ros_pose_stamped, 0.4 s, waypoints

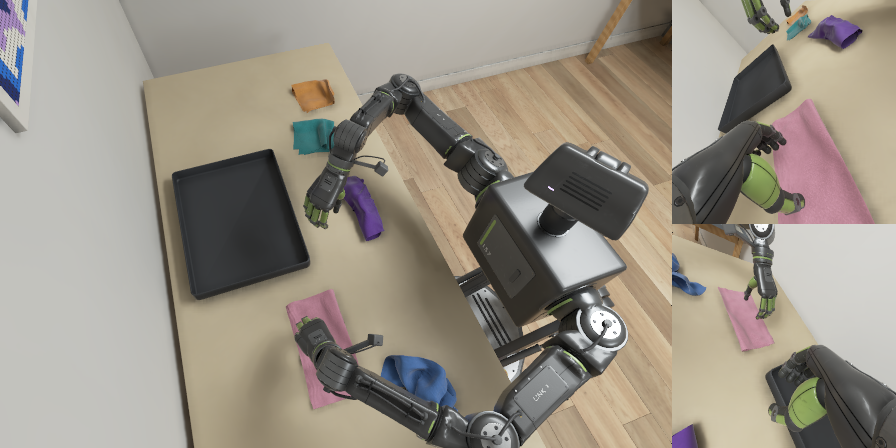R 440 -267 941, 1 2 -100, 82 57 1, 40, tips 15 19 124, 21 74 125, 4 74 125, -12 75 122, -27 77 110. L 559 9 832, 1 -1 -100, -15 99 -1, 75, tips 14 -2 124, 21 -92 125, 4 -92 125, -12 -92 121, -27 -90 109. Base. Camera 618 275 1835, -18 -49 -85, -94 33 0
right_pose: {position: {x: 0.4403, y: -0.2673, z: 0.9406}, orientation: {x: -0.461, y: -0.887, z: -0.008, w: 0.001}}
right_gripper: {position: 0.0398}
right_thumb: {thumb_x: 0.0146, thumb_y: 0.0194, thumb_z: 0.1243}
right_index: {index_x: 0.0212, index_y: 0.0740, index_z: 0.1250}
right_middle: {middle_x: 0.0037, middle_y: 0.0743, middle_z: 0.1252}
right_ring: {ring_x: -0.0125, ring_y: 0.0751, ring_z: 0.1217}
right_little: {little_x: -0.0271, little_y: 0.0770, little_z: 0.1096}
left_pose: {position: {x: 0.5590, y: 0.0093, z: 0.8317}, orientation: {x: -0.076, y: 0.997, z: -0.006, w: 0.003}}
left_gripper: {position: 0.0751}
left_thumb: {thumb_x: 0.0145, thumb_y: -0.0016, thumb_z: 0.1241}
left_index: {index_x: 0.0213, index_y: -0.0916, index_z: 0.1252}
left_middle: {middle_x: 0.0037, middle_y: -0.0918, middle_z: 0.1250}
left_ring: {ring_x: -0.0123, ring_y: -0.0925, ring_z: 0.1215}
left_little: {little_x: -0.0266, little_y: -0.0903, little_z: 0.1087}
base: {forward: 0.0000, left: 0.0000, turn_left: 0.000}

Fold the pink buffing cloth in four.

right_pose: {position: {x: 0.4113, y: -0.2841, z: 0.9490}, orientation: {x: -0.502, y: -0.865, z: 0.001, w: 0.003}}
right_gripper: {position: 0.0397}
right_thumb: {thumb_x: 0.0147, thumb_y: 0.0191, thumb_z: 0.1243}
right_index: {index_x: 0.0212, index_y: 0.0741, index_z: 0.1250}
right_middle: {middle_x: 0.0038, middle_y: 0.0744, middle_z: 0.1251}
right_ring: {ring_x: -0.0124, ring_y: 0.0751, ring_z: 0.1216}
right_little: {little_x: -0.0272, little_y: 0.0772, little_z: 0.1096}
left_pose: {position: {x: 0.5496, y: -0.0058, z: 0.8159}, orientation: {x: -0.002, y: 1.000, z: -0.013, w: 0.002}}
left_gripper: {position: 0.0758}
left_thumb: {thumb_x: 0.0145, thumb_y: -0.0020, thumb_z: 0.1240}
left_index: {index_x: 0.0213, index_y: -0.0918, index_z: 0.1252}
left_middle: {middle_x: 0.0037, middle_y: -0.0920, middle_z: 0.1250}
left_ring: {ring_x: -0.0125, ring_y: -0.0922, ring_z: 0.1215}
left_little: {little_x: -0.0277, little_y: -0.0936, little_z: 0.1073}
base: {forward: 0.0001, left: 0.0000, turn_left: 0.000}
